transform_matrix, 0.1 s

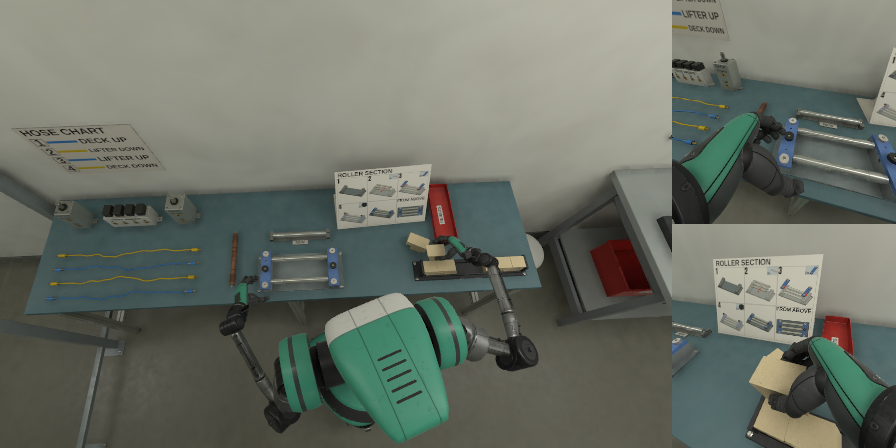R 332 -419 152, 10 64 -76, 99 -17 -1, 45, tips 15 16 124, 22 75 125, 4 76 126, -13 75 121, -27 73 109. L 352 307 191, 18 -58 -79, -95 -31 1, 76, tips 15 -1 125, 21 -92 126, 4 -93 125, -12 -93 122, -28 -94 107. Base. Camera -31 121 1511, 40 -11 -91, -26 -97 1
right matrix: 0.132 0.986 0.104 0.332 0.753 -0.167 0.637 -0.419 0.645 -0.006 -0.764 0.152; gripper: 0.045; thumb: 0.015 0.016 0.124; index: 0.022 0.075 0.125; middle: 0.004 0.076 0.126; ring: -0.013 0.075 0.121; little: -0.027 0.073 0.109
left matrix: 0.248 -0.951 0.184 0.352 -0.751 -0.309 -0.583 0.307 0.612 0.006 -0.791 0.191; gripper: 0.076; thumb: 0.015 -0.001 0.125; index: 0.021 -0.092 0.126; middle: 0.004 -0.093 0.125; ring: -0.012 -0.093 0.122; little: -0.028 -0.094 0.107
base: 0.000 0.000 0.000

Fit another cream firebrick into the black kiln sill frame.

right matrix: 0.132 0.986 0.104 0.332 0.753 -0.168 0.636 -0.419 0.645 -0.006 -0.764 0.153; gripper: 0.030; thumb: 0.017 0.042 0.118; index: 0.021 0.061 0.123; middle: 0.004 0.068 0.124; ring: -0.013 0.072 0.121; little: -0.027 0.072 0.109
left matrix: 0.247 -0.951 0.185 0.352 -0.751 -0.309 -0.584 0.307 0.612 0.006 -0.791 0.191; thumb: 0.015 -0.002 0.125; index: 0.021 -0.093 0.126; little: -0.028 -0.094 0.108
base: -0.003 -0.039 0.000
